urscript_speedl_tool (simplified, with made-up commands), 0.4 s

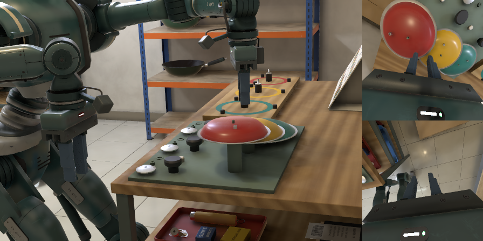R -210 347 916, 0 100 -1, -36 -1 -93, 29. L 126 295 1190, 0 100 0, -1 0 100, 24. Base. Camera 461, -2 28 96, 100 6 0

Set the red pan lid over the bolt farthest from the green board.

right: speedl(in_tool([0.000, 0.000, 0.000, 0.00, 0.00, 0.00]), a=5)
right: rq_move(187)
left: speedl(in_tool([0.000, 0.000, 0.000, 0.00, 0.00, 0.00]), a=5)
left: rq_move(199)
set_base([0.000, -0.074, 0.000])
